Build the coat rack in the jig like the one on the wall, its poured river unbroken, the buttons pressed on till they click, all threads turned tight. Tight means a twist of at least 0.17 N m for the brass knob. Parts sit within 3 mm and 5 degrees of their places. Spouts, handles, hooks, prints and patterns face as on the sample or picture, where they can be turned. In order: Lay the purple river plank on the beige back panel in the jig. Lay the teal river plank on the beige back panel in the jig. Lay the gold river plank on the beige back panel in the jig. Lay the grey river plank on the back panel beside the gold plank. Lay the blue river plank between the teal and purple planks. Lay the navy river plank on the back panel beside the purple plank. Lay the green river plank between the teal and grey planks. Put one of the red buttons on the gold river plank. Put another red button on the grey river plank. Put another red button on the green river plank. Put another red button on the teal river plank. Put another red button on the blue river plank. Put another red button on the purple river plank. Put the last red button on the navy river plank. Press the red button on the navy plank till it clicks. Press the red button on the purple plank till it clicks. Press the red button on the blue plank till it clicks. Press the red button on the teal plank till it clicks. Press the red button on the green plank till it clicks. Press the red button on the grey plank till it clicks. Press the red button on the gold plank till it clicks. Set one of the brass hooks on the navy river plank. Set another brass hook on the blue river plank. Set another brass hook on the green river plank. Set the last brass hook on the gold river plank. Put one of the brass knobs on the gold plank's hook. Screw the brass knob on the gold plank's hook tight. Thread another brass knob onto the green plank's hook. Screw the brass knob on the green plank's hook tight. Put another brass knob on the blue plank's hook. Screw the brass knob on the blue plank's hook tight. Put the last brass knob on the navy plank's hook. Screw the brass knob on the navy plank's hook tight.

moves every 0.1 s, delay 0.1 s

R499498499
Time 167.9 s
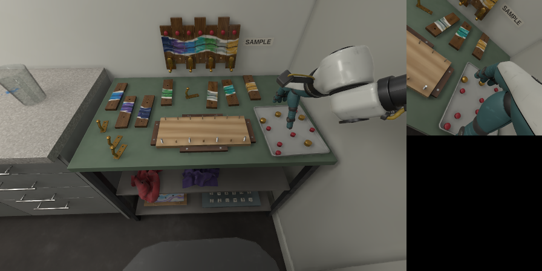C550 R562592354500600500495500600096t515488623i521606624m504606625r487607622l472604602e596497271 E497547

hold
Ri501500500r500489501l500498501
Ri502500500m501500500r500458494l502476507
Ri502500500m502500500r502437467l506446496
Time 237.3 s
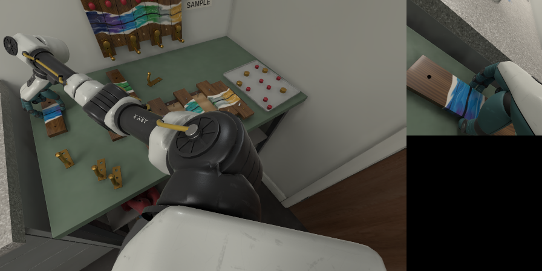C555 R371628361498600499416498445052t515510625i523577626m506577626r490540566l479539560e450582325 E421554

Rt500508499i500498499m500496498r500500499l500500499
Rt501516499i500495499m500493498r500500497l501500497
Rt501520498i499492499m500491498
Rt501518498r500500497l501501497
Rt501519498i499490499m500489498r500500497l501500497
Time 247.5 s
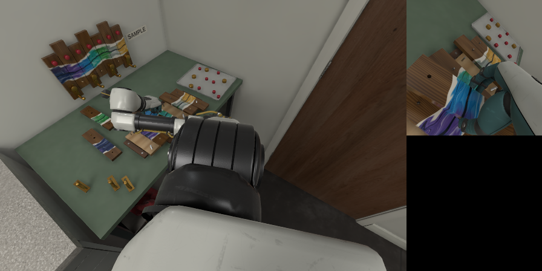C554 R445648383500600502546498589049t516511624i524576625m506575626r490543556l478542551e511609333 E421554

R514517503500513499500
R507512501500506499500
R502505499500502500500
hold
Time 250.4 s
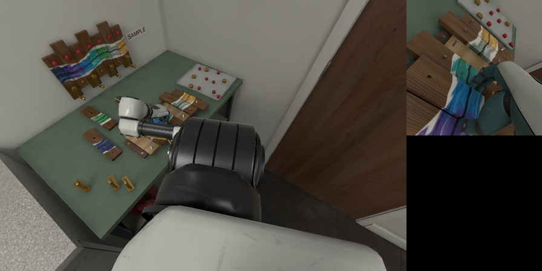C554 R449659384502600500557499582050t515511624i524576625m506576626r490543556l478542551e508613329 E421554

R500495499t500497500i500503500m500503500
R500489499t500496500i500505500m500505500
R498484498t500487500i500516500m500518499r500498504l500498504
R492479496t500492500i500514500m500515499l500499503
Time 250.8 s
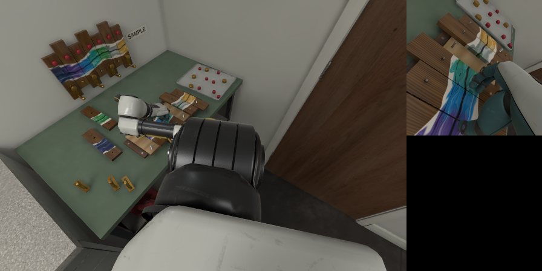C554 R449655384502600500557499582064t515504625i524584626m507584626r490543557l478541552e509612331 E421554

R483478493501500501500t500496500m500509500r500498507l501498506
R469485488502500502500t500501500m500501500r500499504l501500503
R458494484502500503500r500500504l500500503
R451500482502501503500r500500502l500500502
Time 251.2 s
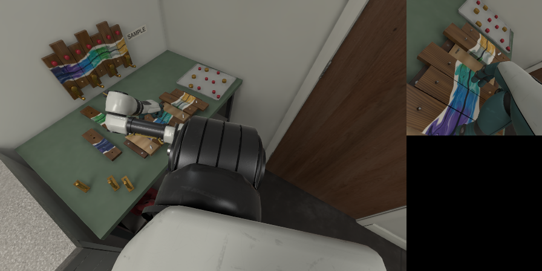C554 R440650381500600502557499582077t515500625i524593625m507593626r490541563l478540557e501614328 E421554

R451502482503501503500r500500502
R452503482503500504500r500500502
R453503482504500504500l501500501
R454503482504500504500r500499501
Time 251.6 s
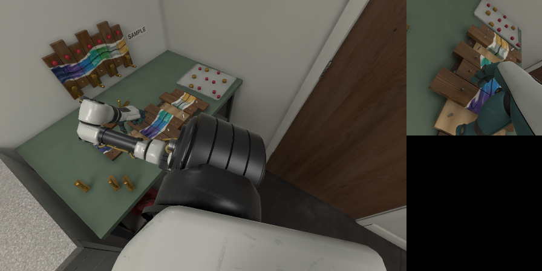C554 R420651374495600505557498582077t515501625i524593625m507592626r490541565l478540558e480619315 E421554

R453503481503501504500l500499501
R453504482503501504500l500499501
R454504483503500504500
R459504484502500504500
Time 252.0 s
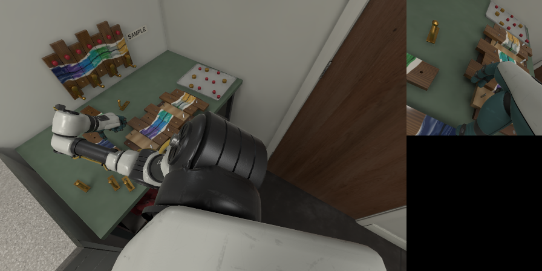C554 R397654366490599510558497581077t515501625i524593625m507592626r490540566l478539560e459614303 E421554

R465503486502500504500
R473502488502500503500
R482501492
R491499496
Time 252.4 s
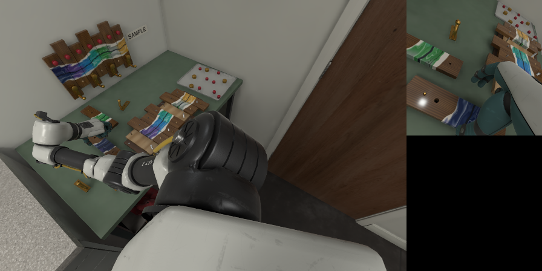C554 R385655362487598513559497581077t515501625i524593625m507592626r490540566l479539560e449607298 E421554

hold
hold
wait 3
R502498498
hold
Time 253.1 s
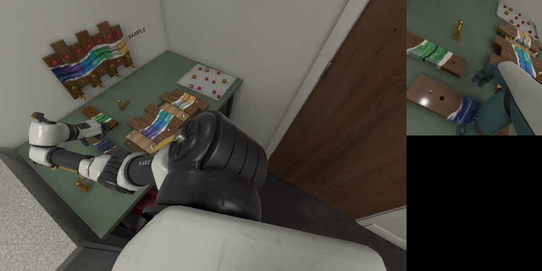C554 R384655362486598513559498581077t515501625i524593625m507592626r490540566l479539560e448607298 E421554

hold
R501498499
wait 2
R501507499t500504500i500495500m500495500
R502517499
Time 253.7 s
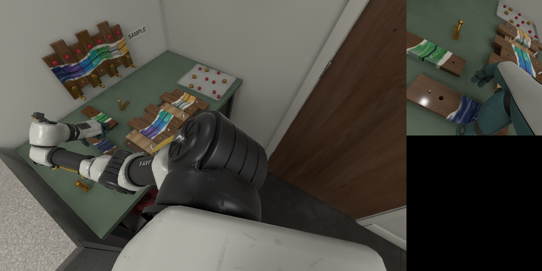C554 R385656362486598513558498581076t515501625i524592625m507592626r490540566l479539560e449607298 E421554

R502521498t500504500i500495500m500495500
R501519498t500504500i500495500m500495500
R500514498t500504500i500495500m500495500
R501509499t500504500i500495500m500495500
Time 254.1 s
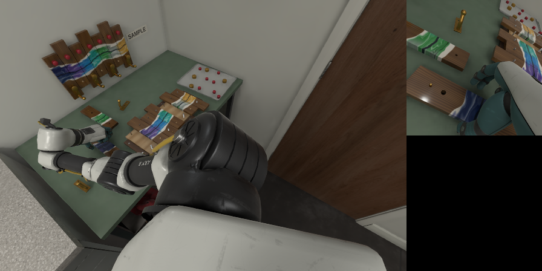C554 R385665361486598513558498581064t515506625i524585625m506585626r490540566l479539560e448606298 E421554

R501503499t500504500i500495500m500495500
Rt500504500i500495500m500495500
R501500499500500501500t500504500i500495500m500495500
Rt500504500i500495500m500495500
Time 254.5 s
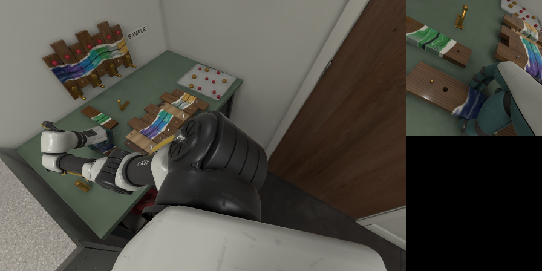C554 R385666362486598513559497581055t515510625i524580625m507581625r490540566l479539560e447606298 E421554

Rt500499500i500499500m500495500
Rm500495500
Ri500501500m500495500
Rt500503500i500498500m500499500
Rt501511499i499495499m499497499r500501498l500501498
